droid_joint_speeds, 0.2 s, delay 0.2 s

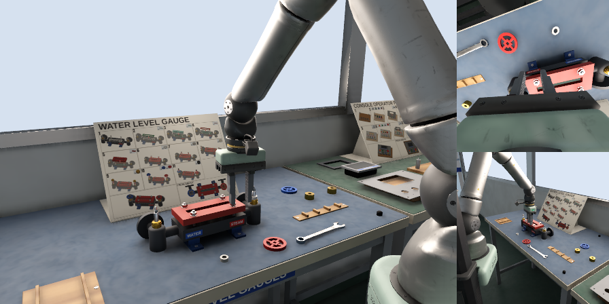R joints 26 23 -15 117 9 41 18, 385 -276 962, 0 0 -100, 90 44 0, 31. Torso joints 545. Camera 321 472 1262, 12 -96 -24, -99 -12 0

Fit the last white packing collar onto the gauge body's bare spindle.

[-0.09, 0.04, 0.36, 0.18, -0.18, -0.24, -0.73, 0.71, 0.000]
